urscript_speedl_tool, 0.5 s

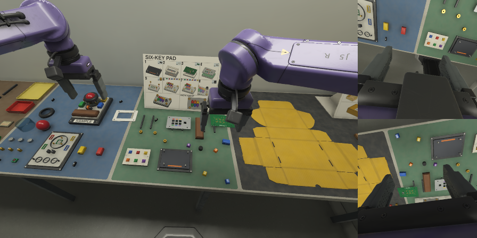R 123 344 276, 0 100 0, -100 0 2, 94. L -303 321 393, 0 100 0, 100 0 -2, 94. Base. Camera 636, 0 75 66, 100 0 0

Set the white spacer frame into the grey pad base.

speedl(in_tool([-0.001, 0.002, 0.002, 0.00, 0.00, 0.00]), a=5) # right
rq_move(0) # right
speedl(in_tool([0.000, -0.001, 0.000, 0.00, 0.00, 0.00]), a=5) # left
rq_move(0) # left
set_base([0.110, -0.002, -0.078])
